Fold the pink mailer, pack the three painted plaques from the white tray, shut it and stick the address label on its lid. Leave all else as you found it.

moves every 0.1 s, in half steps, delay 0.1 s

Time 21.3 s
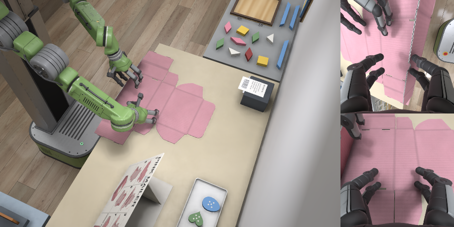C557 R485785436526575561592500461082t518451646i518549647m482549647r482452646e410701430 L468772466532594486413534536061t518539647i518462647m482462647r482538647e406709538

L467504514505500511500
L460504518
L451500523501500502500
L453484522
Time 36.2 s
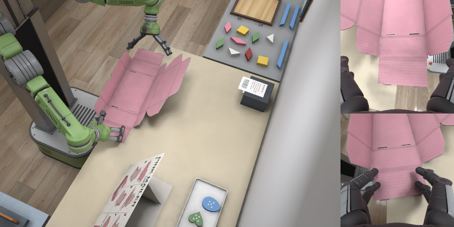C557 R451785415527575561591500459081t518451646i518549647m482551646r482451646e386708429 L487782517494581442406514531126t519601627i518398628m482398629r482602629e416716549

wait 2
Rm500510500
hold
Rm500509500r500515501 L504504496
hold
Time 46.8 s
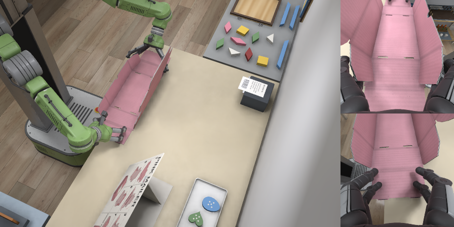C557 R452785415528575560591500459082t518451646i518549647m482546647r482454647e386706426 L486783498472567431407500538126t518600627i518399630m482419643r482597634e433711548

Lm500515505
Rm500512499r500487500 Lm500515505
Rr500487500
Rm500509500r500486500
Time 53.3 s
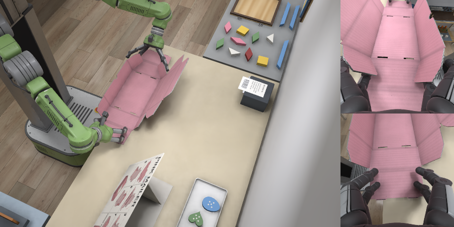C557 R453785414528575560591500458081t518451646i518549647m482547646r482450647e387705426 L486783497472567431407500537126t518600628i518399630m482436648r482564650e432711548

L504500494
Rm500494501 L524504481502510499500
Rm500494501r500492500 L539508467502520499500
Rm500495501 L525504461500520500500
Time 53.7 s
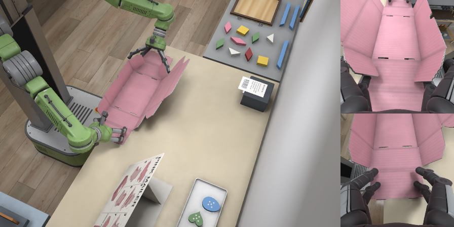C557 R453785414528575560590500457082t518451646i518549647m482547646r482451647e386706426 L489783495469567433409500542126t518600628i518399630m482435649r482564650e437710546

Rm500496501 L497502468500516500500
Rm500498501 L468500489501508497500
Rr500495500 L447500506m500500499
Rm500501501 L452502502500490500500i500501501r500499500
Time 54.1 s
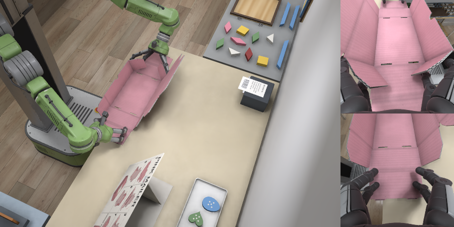C557 R453785414528575560591500458082t518451646i518549647m482545646r482448646e386706426 L488784491463567436413500550126t518600628i518399629m482431648r482562651e444706543

Rr500496501 L472504489501482502500m500507501
Rm500502501r500496501 L486504485501484502500m500514504r500498501
Rr500496501 L491502487498492501500m500515504
Rm500502501r500497502 L500504487
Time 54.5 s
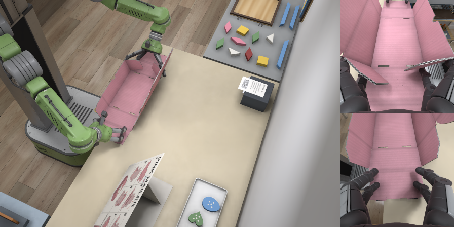C557 R452785414527575560592499460082t518451646i518549647m482546647r482449646e387706426 L483784491471568433408500540126t518601627i518399630m482430647r482563650e432711545

Rm500503501 L508506485m500509503
Rm500504501r500498502 L504510487m500508503r500495501
Rm500505501r500498502 L499514489m500506503r500494501
Rr500499502 L496518491r500492502
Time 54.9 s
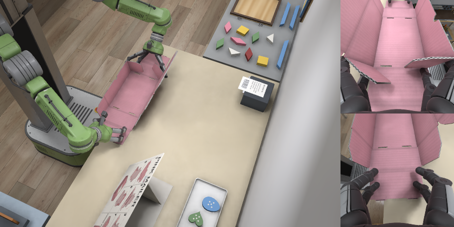C557 R452785414527575560591499459082t518451646i518549647m482546647r482449646e386706426 L485785490471567432408500540126t518601627i518400630m482433648r482566650e434710544

Rm500506501 L494522492m500507503r500490503
L492520493500500500500m500509503r500496501
Rm500505500 L490520494
Rm500506500r500498501
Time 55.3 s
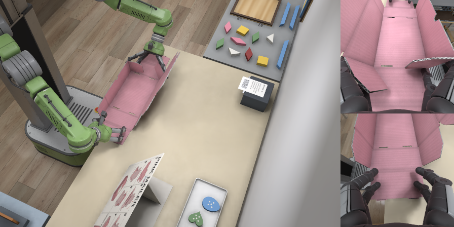C557 R452785414527575560591500459082t518451646i518549647m482547647r482451647e387705426 L486785490470567432408498540126t518601627i518400630m482433649r482568649e437710544

hold
R494524510t500498500i500503500m500509500r500495501 Lm500501499
R494506510t500492500i500509500m500516499r500489501 Lm500498498
R494488510504502500500t500487501i500514500m500524498r500480500 Lr500496501
R504490507511500495500t500486501i500517500m500529496r500474497 Lm500501499
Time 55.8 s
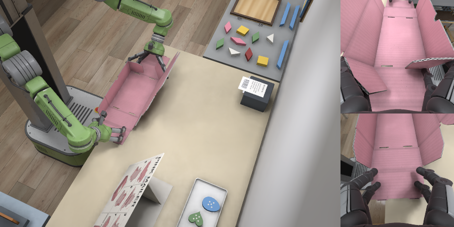C557 R451785415527575560591500459087t518448646i518552647m482551647r482448648e386706427 L486785489469567432408498540126t518601627i518399630m482433648r482568649e437710544

R511502504518498491500t500483500i500517500m500522497r500483498e517502471 Lm500505501e489508501
R511512504521498489500t500486498i500517496m500512497r500488496 Lm500509503
R508510503520498490500t500483494i500517493m500507495r500489494
R505504502513500494500t500484491i500518489m500509492r500486490 Lm500505502
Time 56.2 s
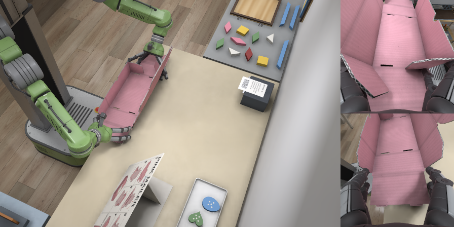C557 R453785416530566569592500460126t518428646i518573646m482582643r482423645e388706422 L486786489471567432408501540126t518601627i518399630m482431647r482569648e436710544

Rt500484489i500515490m500511491r500486490 Lm500504502
Rt500489492
Rt500495496r500495497
Lr500496501
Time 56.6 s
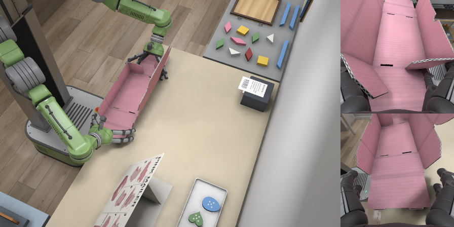C557 R454785417531561573592500460126t518409635i518591635m482591635r482408635e390705419 L486786489471567432408501540126t517601627i518399630m482431647r482569648e435711544

Rm500501500
Lt501490510i500508507
Lm499504502
Li500506505m499504502
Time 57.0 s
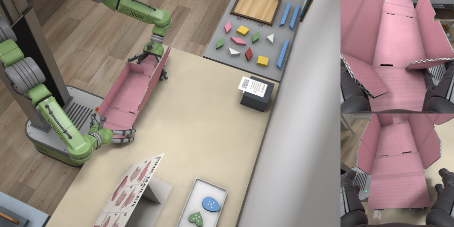C557 R454785417531561572592500460126t518407634i518592634m482593634r482406634e390705419 L485786489471567432408501540126t518598631i518404634m482430647r482568648e435711544

Lm500506502
Li500499499m500507503r500498501
hold
Lt501493505i501500500
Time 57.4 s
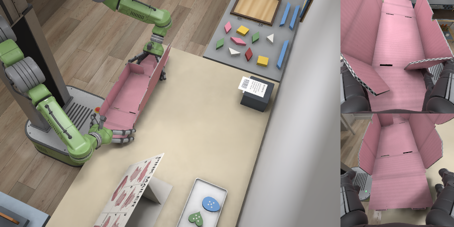C557 R454785417531561572592500460126t518407634i518592634m482593634r482406634e390705419 L485786489471567432408501540126t518598632i518406635m482430648r482568648e435711544

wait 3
Lt500502498
Lt500503497r500497501
Lt500503496i500501501
Li500503502m500505501r500495501
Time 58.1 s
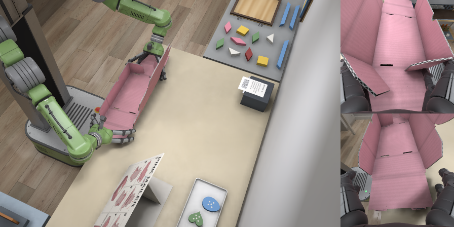C557 R454785417531561572592500460126t518407634i518592634m482593634r482406634e390705419 L486786489472567431408502539126t518601629i518406636m482431648r482569648e435711544

Lt500499501i500504503m500504501r500494502
Lt500496504
hold
hold
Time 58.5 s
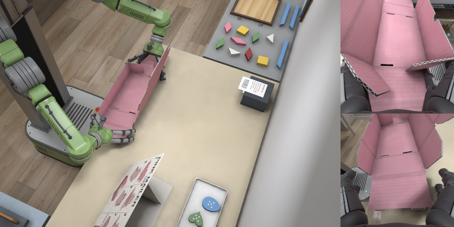C557 R454785417531561572592500460126t518407634i518592634m482593634r482406634e390705419 L486786489472567431408502540126t518601629i518409638m482431648r482569648e435711544

Lt500497503r500495502
Lt500496504
Lt501494505m500505502r500496501
Lt501493506
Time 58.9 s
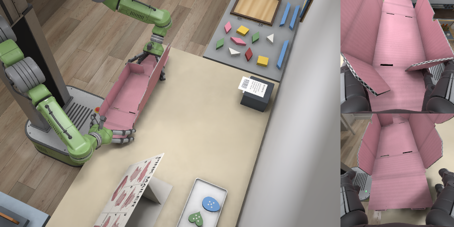C557 R454785417531561572592500460126t518407634i518592634m482593634r482406634e390705419 L485786489471567432408501540126t518600630i518410638m482431648r482569649e435711544

Li500502501r500497501
Li500509505m500506502
Lt501495503
Lt500496501i500504502m500507502
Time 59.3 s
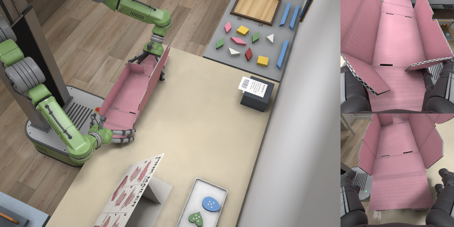C557 R454785417531561572592500460126t518407634i518592634m482593634r482406634e390705419 L485786489471567432408501540126t518599632i518414641m482430648r482568649e435711544

Lt500498500i501498499r500498500
Li501496498m500508502r500498500
Lt500496502i502497498m501508502r500499500
hold
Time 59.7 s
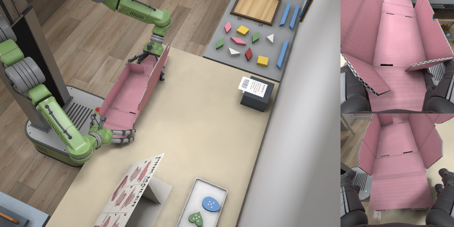C557 R454785417531561572592500460126t518407634i518592634m482593634r482406634e390705419 L486786489472567431408502540126t518599630i518413640m482431648r482569648e435711544

hold
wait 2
Lt500498503i500504503
Lt501494506i500512506r500498501
Lt501491508i500511506r500497501
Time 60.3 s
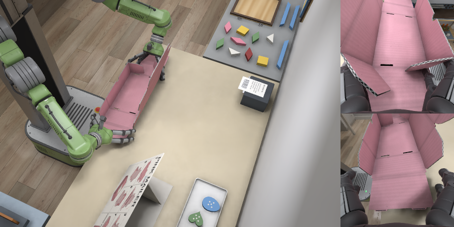C557 R454785417531561572592500460126t518407634i518592634m482593634r482406634e390705419 L486786489472567432408502540126t518599630i518412640m482431648r482569648e435711544

Lt501488510i500505503
Lt501486510i501498499
Li502497498m500509502r500499500
Lt501492504i502498499m500510503
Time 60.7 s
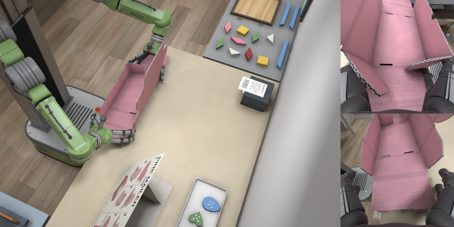C557 R454785417531561572592500460126t518407634i518592634m482593634r482406634e390705419 L485786489471567431408501540126t519596634i518418643m482430647r482568648e435711544

hold
hold
hold
Re497510504 L493498504507494501500e479510502
